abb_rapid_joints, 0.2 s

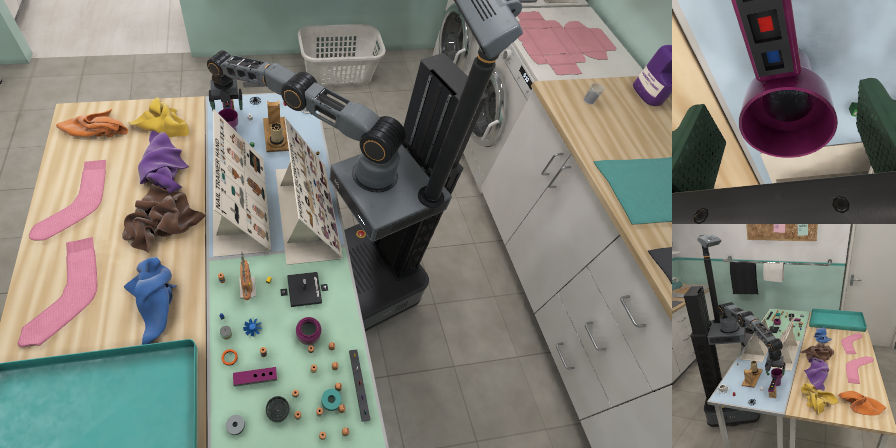R joints 60 77 27 0 76 -131, 384 -563 127, 0 -1 -100, -94 33 0, 92. Torso joints 558. Base. Camera 743 793 1347, -32 -46 -83, -88 48 7
MoveAbsJ [60.1,76.5,27.3,-0.3,75.5,-130.6], vmax, fine, tool0;
g_MoveTo 92.1;
Set_torso [557.8];
Set_base [0.0,0.0,0.0];

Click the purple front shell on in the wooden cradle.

MoveAbsJ [58.9,72.1,36.5,-0.3,70.9,-129.4], vmax, fine, tool0;
